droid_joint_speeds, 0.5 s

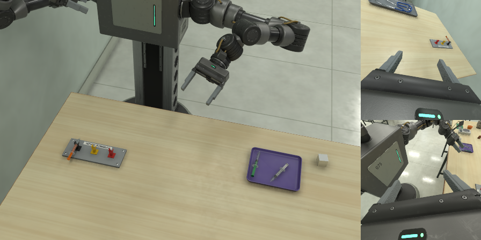R joints 88 34 -22 118 -83 47 -99, 352 -113 1162, -29 82 -49, 87 44 21, 110. L joints 71 82 -49 136 -51 -19 -54, 520 355 1006, 85 -33 -42, -30 -94 14, 91. Torso joints 577. Camera 1649 591 2026, -69 -18 -71, -28 96 3

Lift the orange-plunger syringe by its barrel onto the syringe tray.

[0.00, 0.00, 0.00, 0.00, 0.00, 0.00, 0.00, 0.00, 0.26, -0.81, -0.29, -0.30, -0.42, -0.46, 0.28, 0.35, -0.001]
